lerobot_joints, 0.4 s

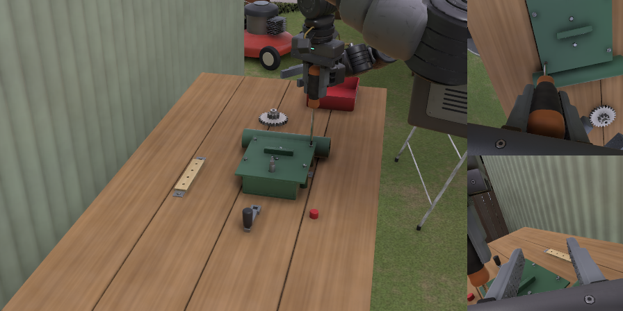R joints 49 55 -91 110 17 15 -125, 499 -124 192, 40 92 0, 92 -40 0, 54. L joints 105 -10 -105 99 -70 11 102, 413 -67 200, 0 -2 -100, 99 -13 0, 29. Torso joints 803. Base. Camera -101 1060 721, 48 -73 -49, -84 -54 -1
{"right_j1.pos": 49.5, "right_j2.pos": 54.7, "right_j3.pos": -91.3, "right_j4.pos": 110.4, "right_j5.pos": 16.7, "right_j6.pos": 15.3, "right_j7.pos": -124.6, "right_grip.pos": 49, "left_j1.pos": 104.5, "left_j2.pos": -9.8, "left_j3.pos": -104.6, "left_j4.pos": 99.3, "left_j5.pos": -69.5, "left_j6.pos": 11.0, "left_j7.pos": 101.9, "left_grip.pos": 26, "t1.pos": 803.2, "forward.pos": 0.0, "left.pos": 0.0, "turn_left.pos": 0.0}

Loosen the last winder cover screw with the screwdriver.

{"right_j1.pos": 49.5, "right_j2.pos": 54.7, "right_j3.pos": -91.3, "right_j4.pos": 110.5, "right_j5.pos": 16.7, "right_j6.pos": 15.3, "right_j7.pos": -124.5, "right_grip.pos": 49, "left_j1.pos": 105.8, "left_j2.pos": -9.9, "left_j3.pos": -105.3, "left_j4.pos": 100.3, "left_j5.pos": -68.5, "left_j6.pos": 10.6, "left_j7.pos": 132.8, "left_grip.pos": 0, "t1.pos": 802.9, "forward.pos": 0.0, "left.pos": 0.0, "turn_left.pos": 0.0}
